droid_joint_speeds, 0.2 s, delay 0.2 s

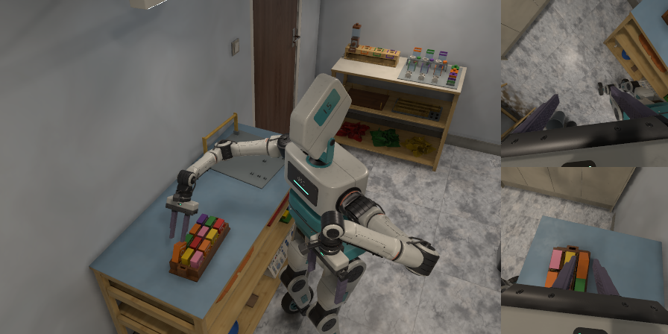R joints 69 46 -63 88 -105 72 -2, 611 -218 163, 38 29 -88, 62 -79 1, 42. L joints 156 75 -122 108 -64 115 -145, 330 400 377, 0 0 -100, 0 -100 0, 128. Torso joints 391. Base. Camera 909 1027 1481, -37 -70 -61, -88 48 -2

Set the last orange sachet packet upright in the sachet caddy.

[-0.17, -0.02, -0.05, -0.05, -0.09, -0.20, -0.04, 0.70, 0.00, 0.00, 0.00, 0.00, 0.00, 0.00, 0.00, 0.00, 0.000, 0.000, 0.000, 0.00]
